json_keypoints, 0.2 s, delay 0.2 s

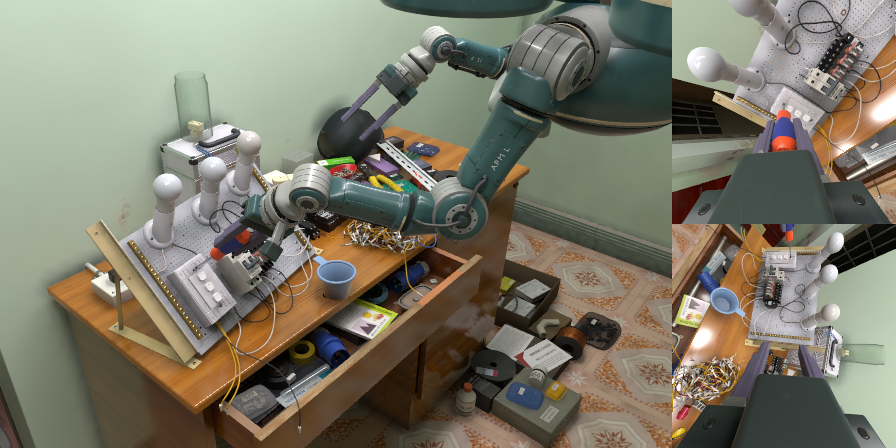R 439 96 431, 43 57 -69, 75 19 63, 42. L 413 467 330, 72 15 -68, -42 -69 -59, 25. Camera -317 1025 909, 56 -65 -51, -75 -66 0
{"right": {"points": [386.9, 27.4, 514.2, 415.5, 90.3, 411.2, 462.6, 102.1, 450.5]}, "left": {"points": [326.8, 449.0, 411.0, 403.9, 451.4, 316.4, 422.7, 482.6, 343.3]}}

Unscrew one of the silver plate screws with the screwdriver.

{"right": {"points": [387.5, 27.3, 514.4, 416.2, 90.2, 411.4, 463.2, 102.1, 450.7]}, "left": {"points": [326.6, 452.6, 409.7, 416.6, 458.9, 330.0, 412.3, 478.4, 329.1]}}
